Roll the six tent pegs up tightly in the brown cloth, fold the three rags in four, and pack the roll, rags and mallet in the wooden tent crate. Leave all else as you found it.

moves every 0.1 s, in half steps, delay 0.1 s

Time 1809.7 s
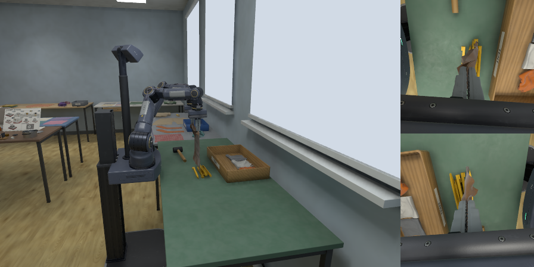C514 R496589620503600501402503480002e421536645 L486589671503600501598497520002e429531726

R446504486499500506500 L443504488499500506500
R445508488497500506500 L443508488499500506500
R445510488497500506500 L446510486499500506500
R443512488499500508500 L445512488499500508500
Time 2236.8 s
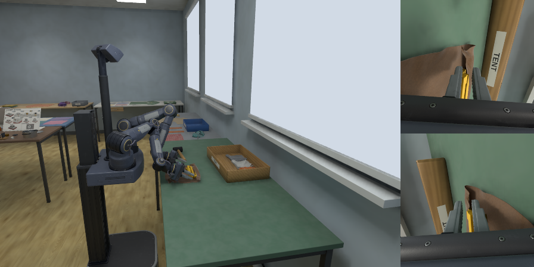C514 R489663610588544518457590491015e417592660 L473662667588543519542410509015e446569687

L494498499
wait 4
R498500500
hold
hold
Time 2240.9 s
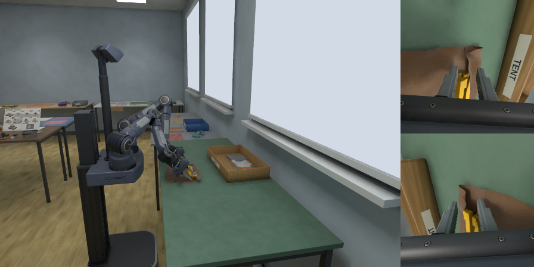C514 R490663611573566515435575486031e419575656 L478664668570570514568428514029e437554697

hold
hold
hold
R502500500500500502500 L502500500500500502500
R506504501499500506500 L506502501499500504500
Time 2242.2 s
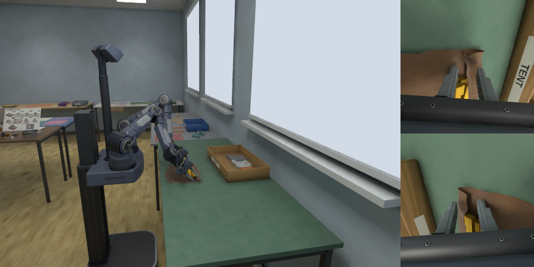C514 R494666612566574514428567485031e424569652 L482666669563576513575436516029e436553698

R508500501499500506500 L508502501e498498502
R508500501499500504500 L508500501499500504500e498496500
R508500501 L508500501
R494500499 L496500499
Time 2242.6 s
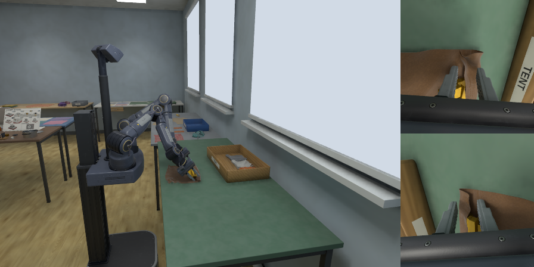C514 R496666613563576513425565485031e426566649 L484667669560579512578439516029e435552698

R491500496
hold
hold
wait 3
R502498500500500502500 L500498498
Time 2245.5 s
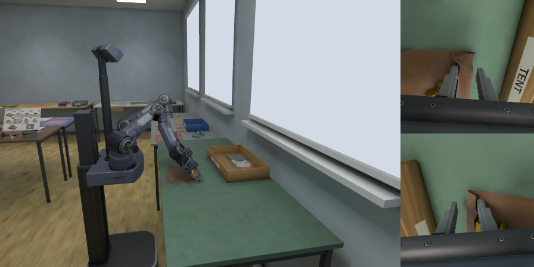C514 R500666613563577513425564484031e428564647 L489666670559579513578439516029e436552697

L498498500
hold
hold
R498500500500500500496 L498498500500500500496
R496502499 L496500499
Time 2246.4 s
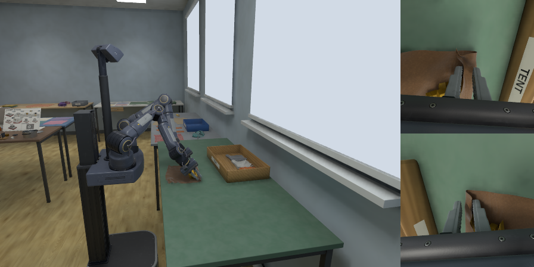C514 R500667613563577513425564484017e428565647 L489667670559579513578439516016e436552697

R494502499500500500496 L494502497500500500497
hold
R496502497500500498497 L496500499
R496502499 L496502499
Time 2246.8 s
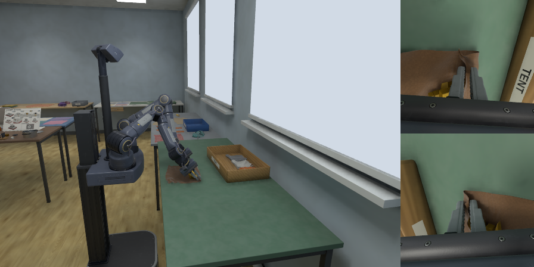C514 R499667613562577513425564484009e428566647 L488667669559580513578439516009e436553697

R496502499500500500500 L494502499500500498491
R496502499 L494502499
R496502497
R494502497 L496502499
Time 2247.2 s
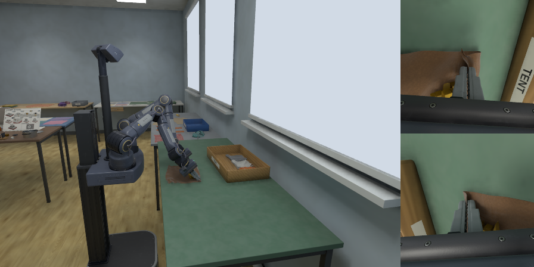C514 R499668613563577513425564484002e428567648 L487668669560579513577439516002e436553697

hold
R498500500 L496500499
hold
hold
hold
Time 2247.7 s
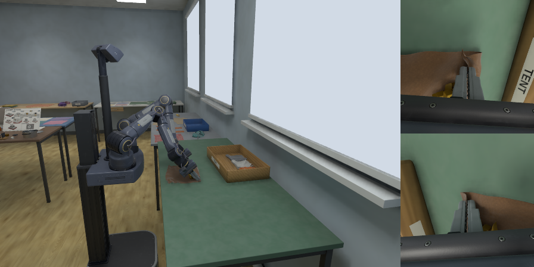C514 R498669613563577513425564484002e428567648 L487668669560579513577439516002e437554697

R498498500500500500497
hold
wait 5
R498496498500500498500 L500494498500500498500
R498492498 L500490498501500496500
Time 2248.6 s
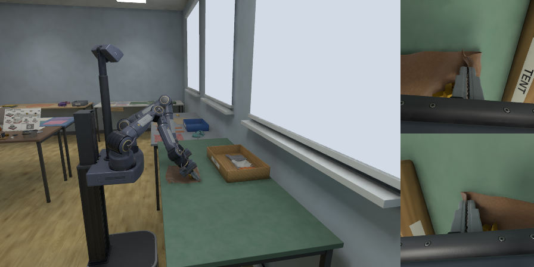C514 R498668613563577513425564484002e428567648 L487668669560579513577439516002e437554697

R498488498500500498500 L500488498501500494500
R500488500502500498500 L500488500501500494500
R500490500502500498500 L502488500503500494500
R498490498501500496500 L502488500503500494500
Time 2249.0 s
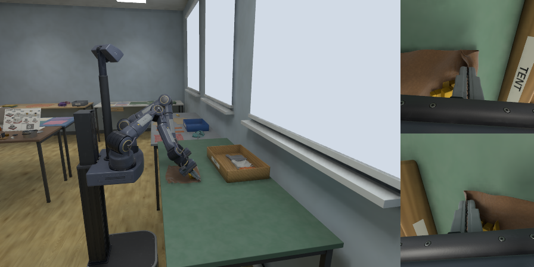C514 R498667613564576513426565485002e428566648 L487666669562577513575436516002e436553697

R496490497501500494500 L498488500501500494500e499502508
R496488499501500494500 L496486499501500494500
R496488499501500494500 L496486501501500492500
R496488497501500492500 L496484499501500492500
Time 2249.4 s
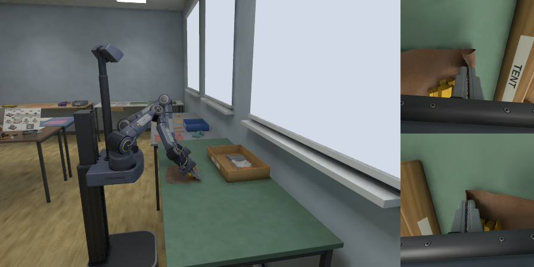C514 R498665613566574514428568485002e426566649 L487664670565574514573433515002e436552698

R494490497501500492500 L496484499501500492500
R494488497501500492500 L494486499501500492500
R494490497501500492500 L492488499501500492500
R494494497502500490500 L490492498501500492500
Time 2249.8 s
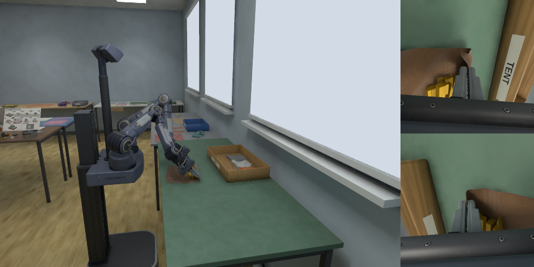C514 R498662612570570515431571486002e424568651 L487661670570570515569429514002e435552698

R494494499502500490500e489526514 L488492498504500491500
R492494497502500490500e492524513 L488492498502500490500
R492494497502500490500e494520509 L490490498502500490500
R494494497501500492500e494518509 L490492498502500490500
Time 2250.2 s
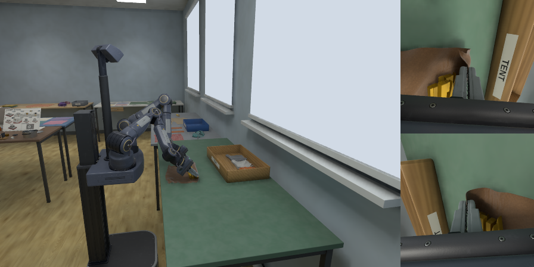C514 R497661612574565515436576487002e422572653 L485660669574566516564425513002e436552697

Re497512504
R496496497500500498500 L496498499
hold
R498498500
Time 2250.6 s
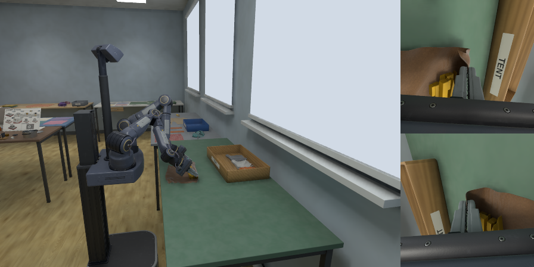C514 R496661612577562516439578487002e421574655 L484659669577562516561422513002e436553697

hold
hold
hold
R496498497500500498500 L494498499500500498500
R492498497501500496500 L490498498501500496500
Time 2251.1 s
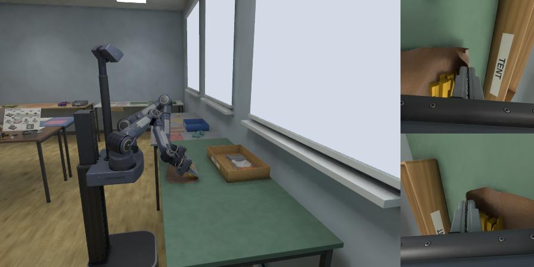C514 R496660612577562516439578487002e421574655 L484659669577562516561422513002e436553697

R490498498501500494500 L488500498503500494500
R490498498 L488500498503500494500
R491498496503500496500 L490500498501500496500
R491498496503500494500 L491498496501500496500
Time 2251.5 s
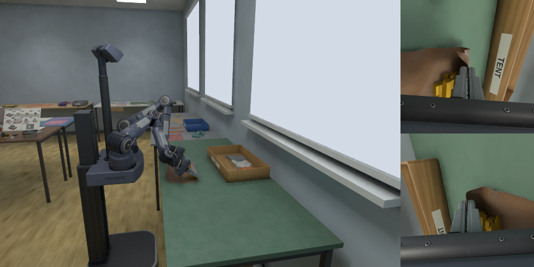C514 R494660611579560516442580488002e420576656 L482659669579559517558420512002e437555696

R492498497501500494500 L490500498501500494500
R492500499 L488500498501500494500
R490500498501500496500 L488502498501500496500
R490500498501500494500 L489502496501500496500
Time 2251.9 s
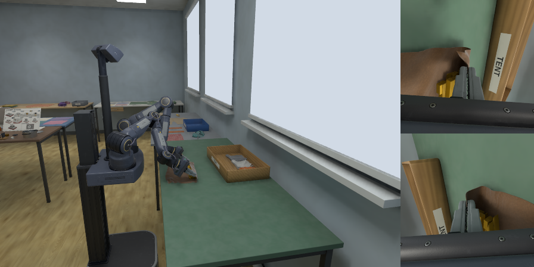C514 R493660611580557517444582489002e419579657 L480659669581557517556418512002e439556695

R491498496501500494500 L489502496501500494500
R491498496501500496500 L491502496e508516499
R492500499501500496500 L492502499501500496500
R492502499501500494500 L492502499501500494500
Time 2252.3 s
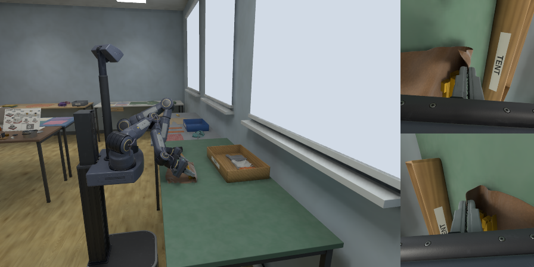C514 R491660611582554517447584489002e418581658 L478660668582554517553416511002e440559694

R492502497501500494500 L490502498
R492500497 L492502497503500496500
R492500497501500496500 L492502497503500494500
R492502499501500494500 L492502497501500494500
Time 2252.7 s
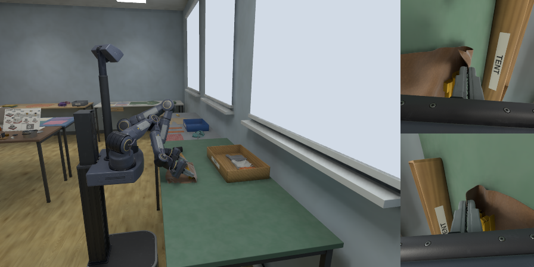C514 R490661610584551518450586490002e418584659 L477661668584551518550414510002e442562693

R494500499
hold
R498498498 L498500500
hold
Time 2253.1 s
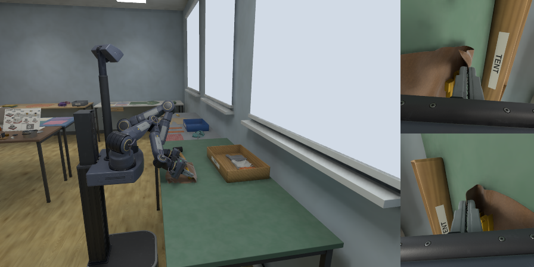C514 R489661610585550518451587490002e417586659 L476661668585550518549413510002e443563691

hold
R498500500 L496500499500500498500
R496502499500500498500 L494502499501500496500
R494502497501500496500 L492502499
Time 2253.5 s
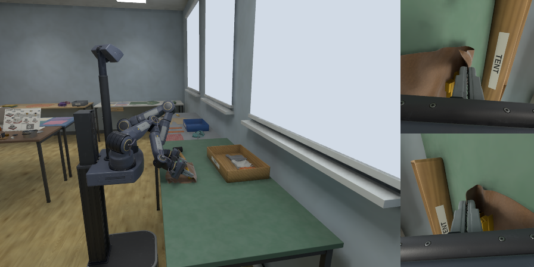C514 R489661610585549518452587490002e417587659 L476661668585549518548413510002e443564691

R494502497501500496500 L492502499501500496500
R496502497501500496500 L492502497501500496500
R496504499501500496500 L492502497501500496500
R496504499501500496500 L494502499501500496500
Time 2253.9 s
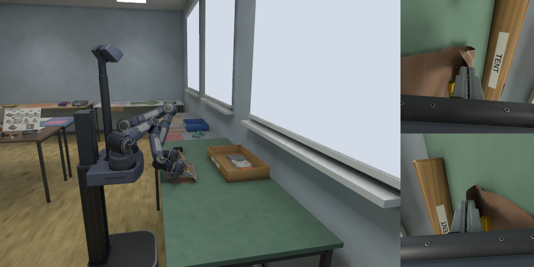C514 R488662610586547518454588490002e417589660 L474662668586547518546412510002e444566690

R496502499 L494502499501500496500
R496502497501500496500 L494502499
R496502497 L494504497500500498500
R494502499501500496500 L494504499501500496500
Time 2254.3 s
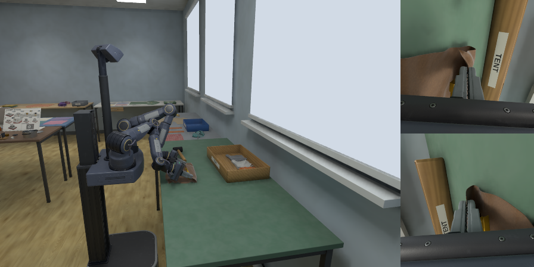C514 R488663610587545518456589491002e417592660 L473663668587545518544411509002e445569689

R496502499e511498494 L496502499
Re511496494
hold
hold
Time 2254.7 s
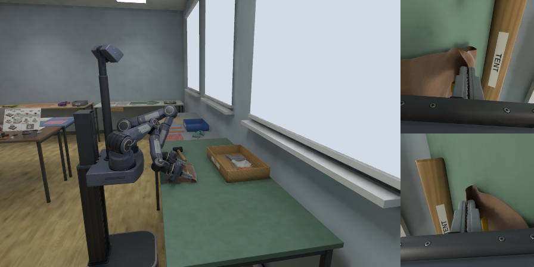C514 R488664610588544518457590491002e418592659 L473664667588544518543410509002e446571688

hold
hold
hold
hold
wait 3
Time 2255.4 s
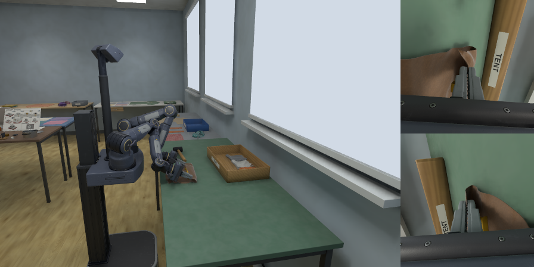C514 R488664610588544518457590491002e418592660 L473664667588544518543410509002e446571688

hold
hold
hold
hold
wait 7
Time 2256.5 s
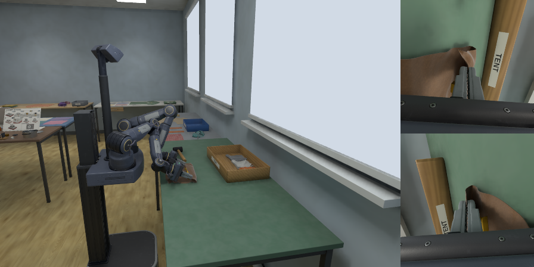C514 R488664610588544518457590491002e418592660 L473664667588544518543410509002e446571688

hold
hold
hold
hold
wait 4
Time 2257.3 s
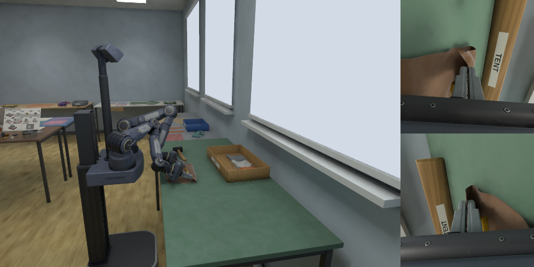C514 R488664610588544518457590491002e418592660 L473664667588544518543410509002e446571688

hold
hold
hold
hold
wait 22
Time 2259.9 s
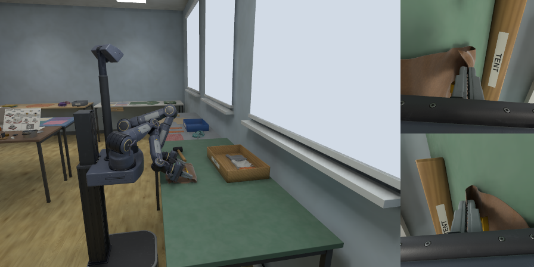C514 R488664610588544518457590491002e418592660 L473664667588544518543410509002e446571688

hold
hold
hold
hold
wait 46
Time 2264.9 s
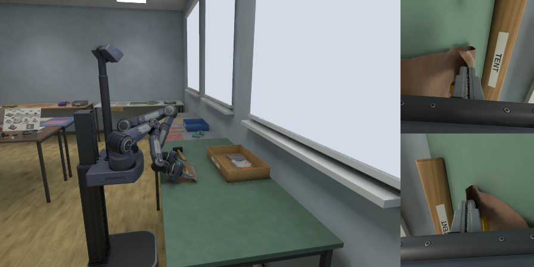C514 R488664610588544518457590491002e418592660 L473664667588544518543410509002e446571688

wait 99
R498498498500500500510
R498498498500500500508
hold
R498500500
hold
hold
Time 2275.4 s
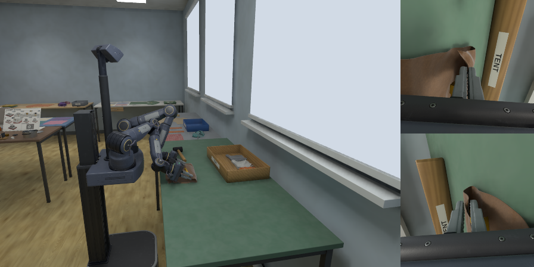C514 R488664610588544518457590491010e418592659 L473664667588544518543410509002e446571688

R498498500502500500505
hold
hold
hold
R496500497
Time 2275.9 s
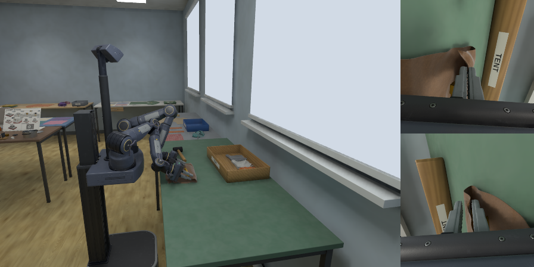C514 R488664610588544519457590492015e418592659 L473664667588544518543410509002e446571688

R491500496
R487498496
R482496497
R482496497
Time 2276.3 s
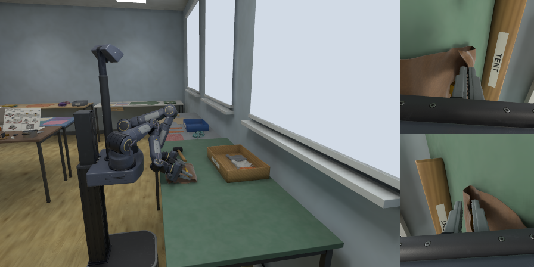C514 R486663609588544519457590492015e418592659 L473664667588544518543410509002e446571688

R482496497
R486496497
hold
hold
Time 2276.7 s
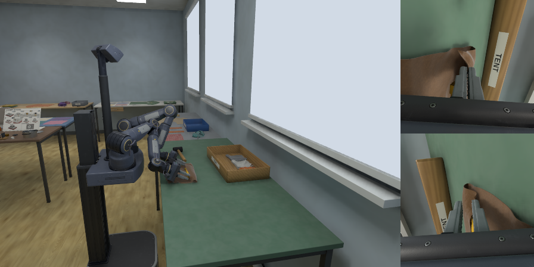C514 R483663609588544519457590492015e416592660 L473664667588544518543410509002e446571688

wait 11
L498498498500500500510
L498498498500500500508
hold
L498500500
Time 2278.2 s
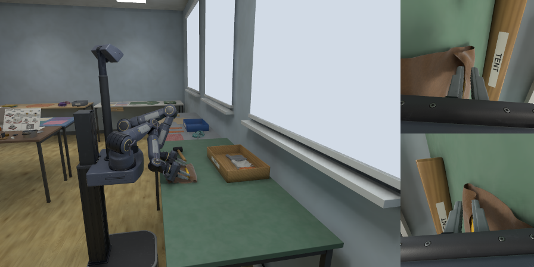C514 R483663609588544519457590492015e416592660 L473663667588544518543410509012e446570688

L498500500500500498503
hold
L496498499
L492496499
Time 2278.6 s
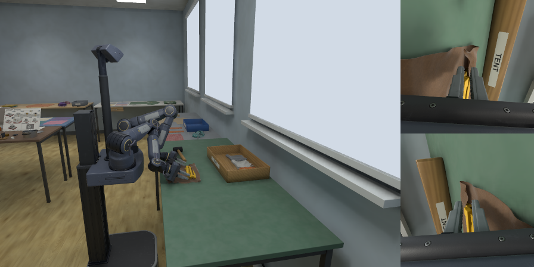C514 R483663609588544519457590492015e416592660 L473664667588543518542410509014e446571687

L487496496
L483496495
L485496495
L492496499
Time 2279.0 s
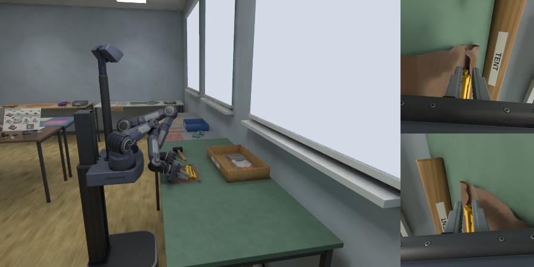C514 R483663609588544519457590492015e416592660 L470663667588543518542410509015e446571687

hold
hold
hold
R492492497496500509504 L494492499500500512504e489472518
R486484497494500521508 L490484498496500524508e475444536
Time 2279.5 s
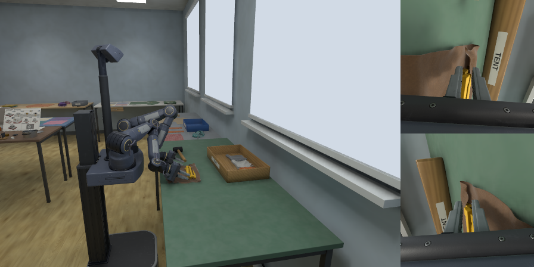C514 R483663609587545519456589491015e416592660 L470663667588544518543410509015e446571686

R484478497493500527500 L486480499495500528500
R484480497493500527511 L486482499495500528512
R483482495493500527500 L486482499495500528500
R480482496495500526504 L484482499493500527503
